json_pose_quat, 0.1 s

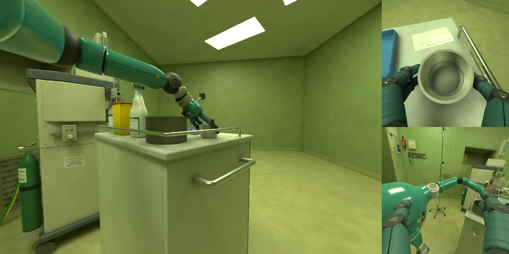R 366 -50 1258, -52 85 -7, 84 52 14, 126, tips 0 -75 146, 12 74 147, -12 74 147. L 641 433 959, 69 -16 -70, -28 -96 -6, 86, tips 0 52 145, 12 -51 146, -12 -51 146. Camera 163 64 999, 71 70 -5, 70 -71 0
{"right": {"position": [0.366, -0.050, 1.258], "rotation": [0.569, -0.311, -0.662, -0.376], "gripper": 0.126, "thumb": [0.000, -0.075, 0.146], "index": [0.012, 0.074, 0.147], "middle": [-0.012, 0.074, 0.147]}, "left": {"position": [0.641, 0.433, 0.959], "rotation": [0.026, 0.912, -0.144, 0.384], "gripper": 0.086, "thumb": [0.000, 0.052, 0.145], "index": [0.012, -0.051, 0.146], "middle": [-0.012, -0.051, 0.146]}}

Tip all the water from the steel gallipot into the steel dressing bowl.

{"left": {"rotation": [0.027, 0.912, -0.144, 0.384], "gripper": 0.080, "index": [0.012, -0.045, 0.146], "middle": [-0.012, -0.045, 0.146]}}
